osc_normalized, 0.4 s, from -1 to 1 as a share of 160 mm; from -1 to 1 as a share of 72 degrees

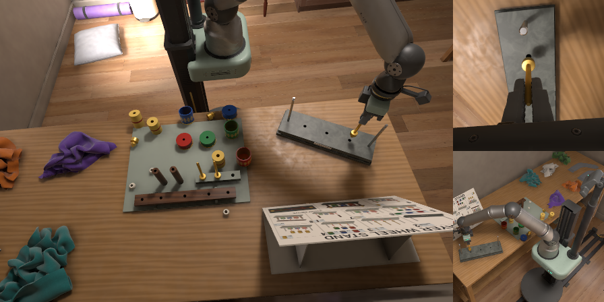R 441 -426 159, 0 0 -100, -46 -89 0, 7. Base. Camera 45 -856 833, -3 47 -88, 100 -6 -6

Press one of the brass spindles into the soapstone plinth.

[-0.003, -0.008, -0.139, 0.000, -0.006, 0.007, 1.00, 0.000, 0.000, 0.000]
